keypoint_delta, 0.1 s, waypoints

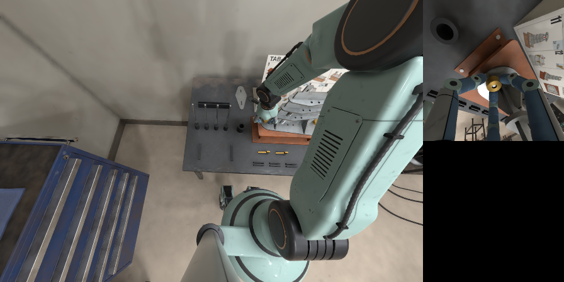R 273 625 366, 28 96 8, 91 -29 29, 28, tips 0 -23 146, 18 11 147, -20 11 147. Base. Camera 1500, 0 93 37, 100 0 0

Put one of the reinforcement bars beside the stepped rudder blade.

R501500500516496505484506494t500505500i494496500m505497500 B499500500
